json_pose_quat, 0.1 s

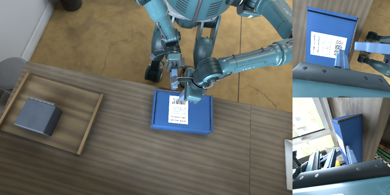R 444 -32 82, 94 23 -24, -24 -2 -97, 32. L 487 6 92, 7 -19 -98, -100 -6 -6, 0. Base. Camera 799 -95 828, -35 -5 -93, -19 98 2
{"right": {"position": [0.444, -0.032, 0.082], "rotation": [0.491, -0.611, 0.497, -0.373], "gripper": 0.032}, "left": {"position": [0.487, 0.006, 0.092], "rotation": [0.046, 0.723, -0.683, 0.093], "gripper": 0.000}, "base": [0.000, 0.000, 0.000]}

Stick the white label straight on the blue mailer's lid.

{"right": {"position": [0.431, -0.032, 0.120], "rotation": [0.492, -0.610, 0.497, -0.373]}, "left": {"position": [0.486, 0.034, 0.121], "rotation": [0.048, 0.722, -0.683, 0.096], "gripper": 0.011}}
